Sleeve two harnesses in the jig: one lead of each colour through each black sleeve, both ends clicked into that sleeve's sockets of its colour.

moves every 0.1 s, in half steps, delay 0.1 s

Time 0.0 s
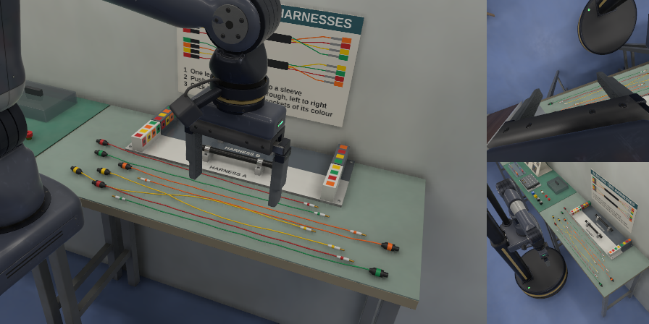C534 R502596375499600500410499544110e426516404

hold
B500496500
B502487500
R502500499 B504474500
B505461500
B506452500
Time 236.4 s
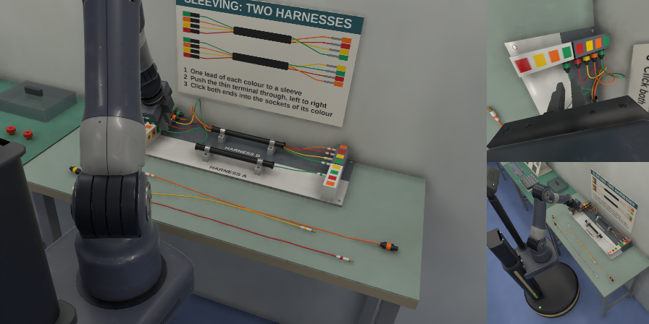C534 R454657525517588544519453586015e449543443

R490484472481446477500
R490490474478440476500
R490492474479438478500
R490494472480436480500
R490496472480434480500
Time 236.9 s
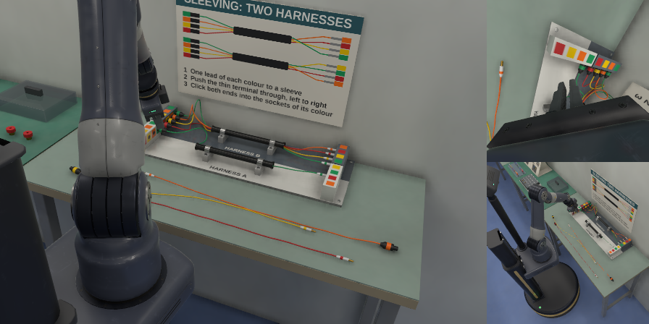C534 R451654518514592536463471588010e449540437

R490498474480436480500
R490500474480436482500
R490502474481432484500
R490504474482432485500
R490504474482434487500
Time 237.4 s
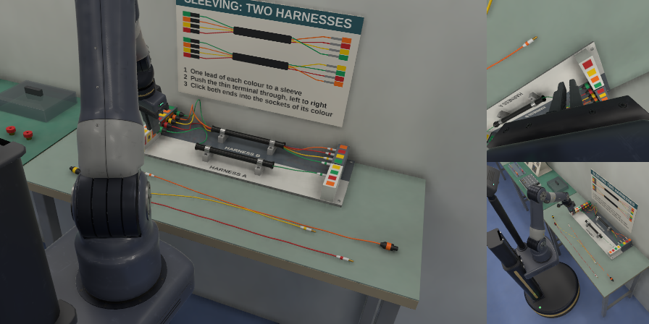C534 R448654511510596526414495551010e449539434

R490504472483434489500
R490504472484432491500
R490504474484430491500
R491506476486432492500
R488512474486432492500
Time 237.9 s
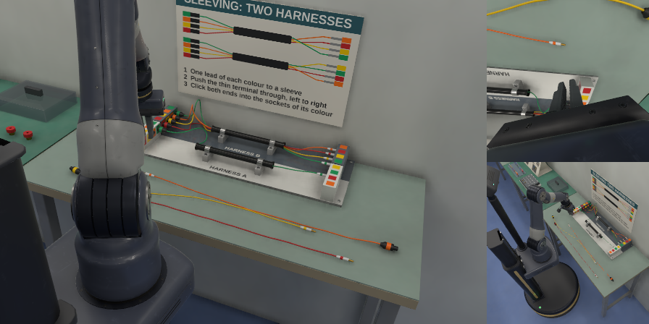C534 R445655504505599516401507490010e449538434

R488516474485432495500
R488520474486430497500
R490522474489432498500
R490522472489432500500
R491518476490438502500
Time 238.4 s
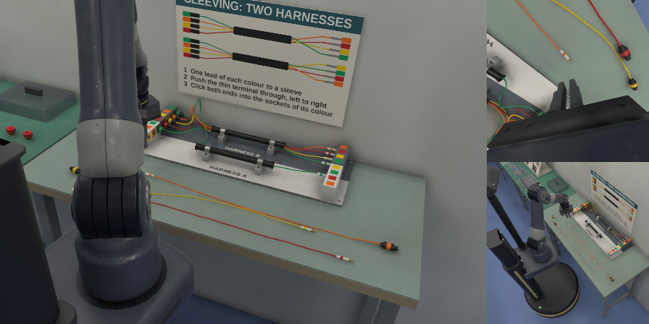C534 R442660497502600506428505431010e448539436

R493516481492448501500
R495512487494464500500
R497506491496478501500
R498502494498490501500
R501500497
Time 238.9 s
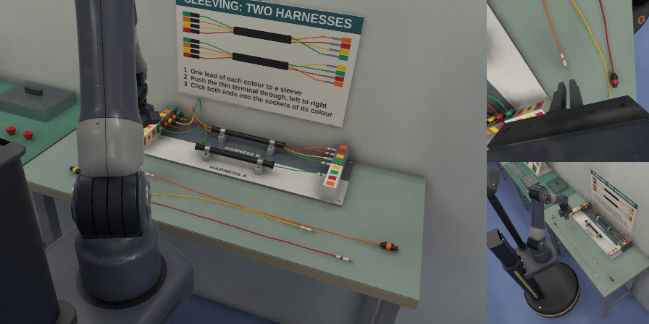C534 R440664493499600500457500410010e448540438

hold
R502498499
R504498499500500500504
R516502492
R534506483
R563510468
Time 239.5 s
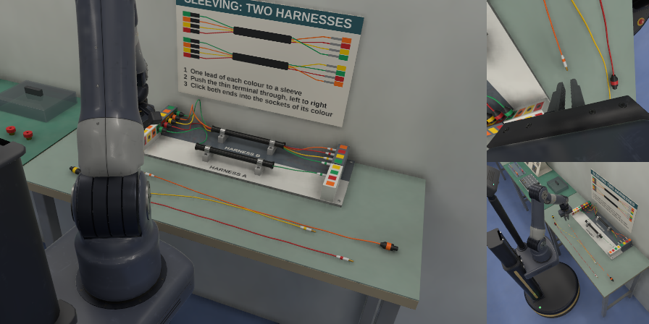C534 R441664492500600499458499409014e448540438

R586516457
R594522454
R586526457
R563532468
R536534482
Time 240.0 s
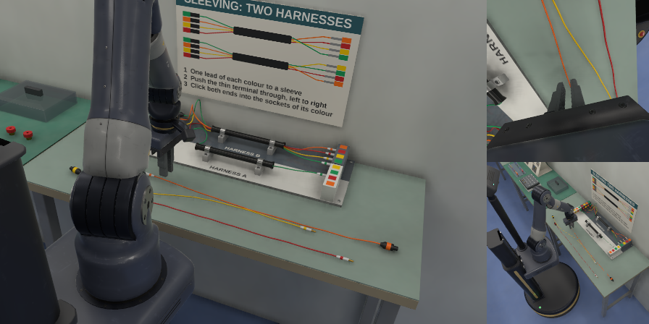C534 R462669482499600500458499409014e458540436

R516526492
R505516496
hold
hold
hold
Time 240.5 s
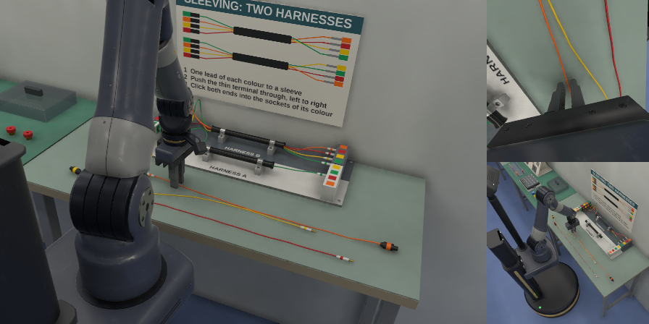C534 R467675480499600500458499409014e461542440

hold
R499504498500500500486
hold
hold
hold
hold
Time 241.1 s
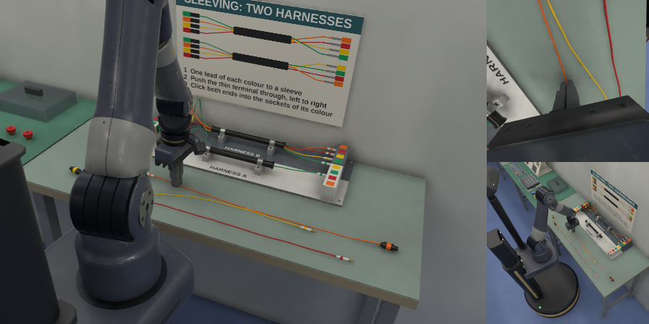C534 R467675480500600499458499409001e460542440

hold
R502490499
R502472499
R500446500501506502500
R501424502500514500500
R504408505500524500500
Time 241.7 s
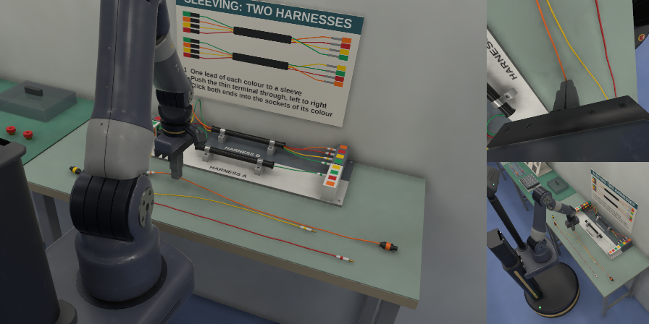C534 R467667480499600499455499411000e460539435

R503398509500534500500
R502410512500546500500
R503424518500558500500
R503448520499566503500
R501466521499570503500
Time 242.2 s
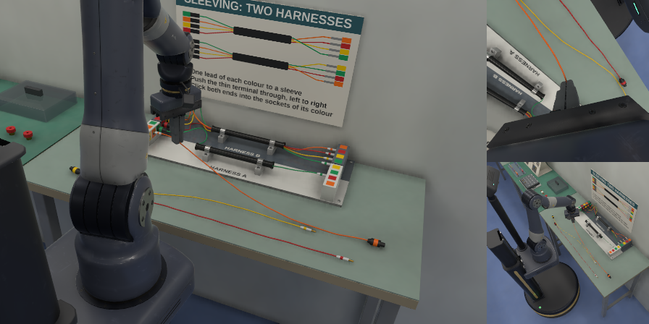C534 R468643484500600500422500437000e457533418

R501480521500572500500
R499488522500572500500
R496492523500574500500
R492496524498572501500
R489500528500572500500
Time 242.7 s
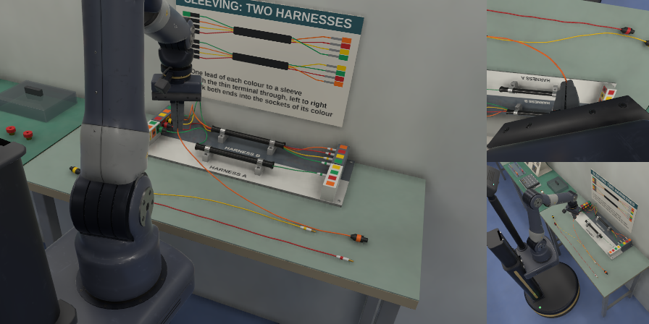C534 R467639490500600499400500501000e457533420

R485504529500572500500
R483506528501572502500
R479510529501574502500
R473516531500574500500
R469524533501574497500
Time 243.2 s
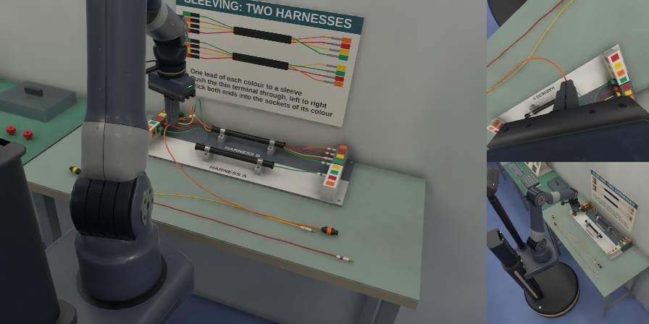C534 R462641498499600499423500564000e456535427

R464534535501572497500
R461544534501568497500
R461554534502562495500
R466556528502552495500
R472550521503540497500
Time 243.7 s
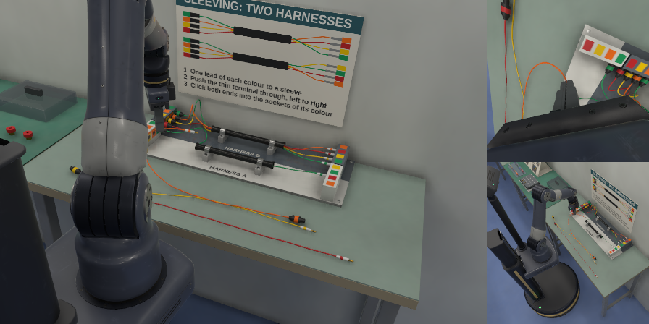C534 R452653508504600499476502597000e452541440

R481540513502528499500
R488526509503516501500
R495516504503508501500
hold
hold
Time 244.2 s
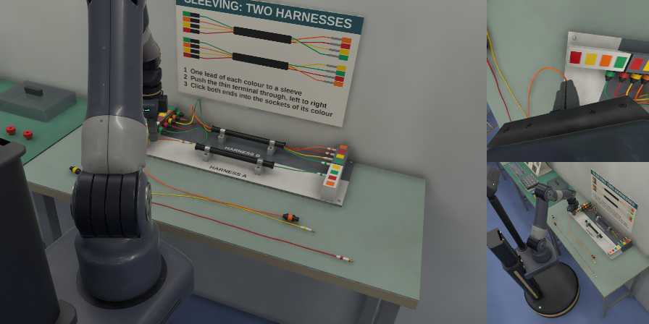C534 R448661511505600500495501600000e450546448

R501498497
hold
hold
hold
R506500498499500498500
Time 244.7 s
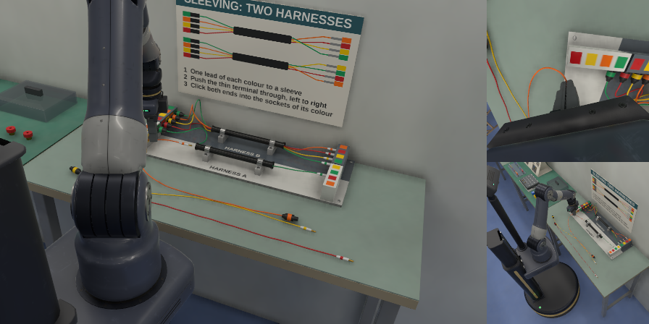C534 R448661511505600500495501600000e450546448

R515500499499500496500
R523502500
R530504500500496500500
R536508499500494504500
R541510502499492509500
